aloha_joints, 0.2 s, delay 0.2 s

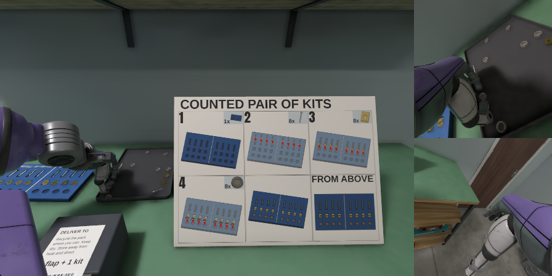R joints -52 63 134 130 106 -79 19, 332 -398 239, 18 0 -98, 98 0 18, 96, tips 15 -12 123, 21 106 124, 4 106 125, -13 107 122. L joints 96 125 -82 124 54 -45 72, 312 572 0, 2 2 -100, -66 -75 -3, 13, tips 17 -28 106, 18 -67 107, 6 -44 74, -10 -40 66. Torso joints 258. Base. Head 45 27. Camera 194 65 370, 63 63 -45, 71 -71 0
[1.670, 2.178, -1.434, 2.157, 0.942, -0.787, 1.260, 0.13, 0.017, -0.028, 0.106, 0.018, -0.067, 0.107, 0.006, -0.044, 0.074, -0.010, -0.040, 0.066, -0.913, 1.092, 2.335, 2.273, 1.847, -1.370, 0.329, 1.00, 0.015, -0.012, 0.123, 0.021, 0.106, 0.124, 0.004, 0.106, 0.125, -0.013, 0.107, 0.122, 0.258, 0.000, 0.000, 0.000, 0.787, 0.463]

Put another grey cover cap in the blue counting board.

[1.670, 2.177, -1.437, 2.156, 0.940, -0.786, 1.262, 0.06, 0.017, -0.033, 0.106, 0.018, -0.061, 0.107, 0.006, -0.044, 0.074, -0.010, -0.040, 0.066, -0.913, 1.093, 2.336, 2.273, 1.847, -1.371, 0.330, 1.00, 0.015, -0.012, 0.123, 0.021, 0.106, 0.124, 0.004, 0.106, 0.125, -0.013, 0.107, 0.122, 0.258, 0.000, 0.000, 0.000, 0.787, 0.463]
